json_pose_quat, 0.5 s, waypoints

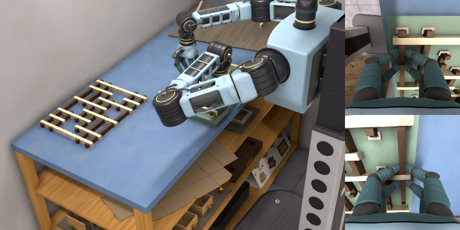R 532 -24 840, 0 0 -100, 100 4 0, 5, tips 19 -10 130, 19 11 130, -19 12 130, -19 -10 130. L 304 96 840, 1 -1 -100, 100 6 1, 5, tips 19 10 130, 19 -11 130, -19 -11 130, -19 10 130. Base. Camera -516 1329 1911, 52 -61 -60, -79 -61 -6
{"right": {"position": [0.532, -0.024, 0.840], "rotation": [0.001, 0.691, 0.723, 0.003], "gripper": 0.005, "thumb": [0.019, -0.010, 0.130], "index": [0.019, 0.011, 0.130], "middle": [-0.019, 0.012, 0.130], "ring": [-0.019, -0.010, 0.130]}, "left": {"position": [0.304, 0.096, 0.840], "rotation": [0.006, 0.687, 0.727, 0.002], "gripper": 0.005, "thumb": [0.019, 0.010, 0.130], "index": [0.019, -0.011, 0.130], "middle": [-0.019, -0.011, 0.130], "ring": [-0.019, 0.010, 0.130]}, "base": [0.000, 0.000, 0.000]}

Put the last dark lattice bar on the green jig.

{"right": {"position": [0.533, -0.023, 0.839], "rotation": [0.000, 0.693, 0.721, 0.003], "gripper": 0.000, "thumb": [0.019, 0.010, 0.119], "index": [0.018, -0.021, 0.110], "middle": [-0.020, -0.023, 0.105], "ring": [-0.020, 0.022, 0.108]}, "left": {"position": [0.304, 0.096, 0.839], "rotation": [0.006, 0.687, 0.726, 0.000], "gripper": 0.000, "thumb": [0.019, -0.013, 0.118], "index": [0.019, 0.021, 0.108], "middle": [-0.019, 0.022, 0.108], "ring": [-0.019, -0.022, 0.108]}, "base": [-0.002, 0.022, -0.002]}
